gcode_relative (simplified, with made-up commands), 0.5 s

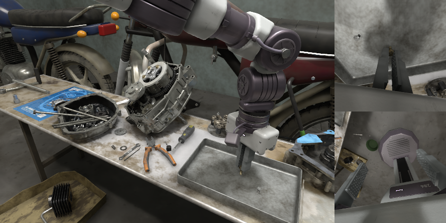R 306 43 493, 0 0 -100, 0 -100 0, 104. L 587 357 22, 0 0 -100, -22 98 0, 9. Camera 287 14 406, 25 85 -47, 96 -29 0

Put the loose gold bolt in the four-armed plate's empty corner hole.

T2 G91 G1 X-1.7 Y0.7 Z23.4 A0.0 B0.0 C0.0 S0.0
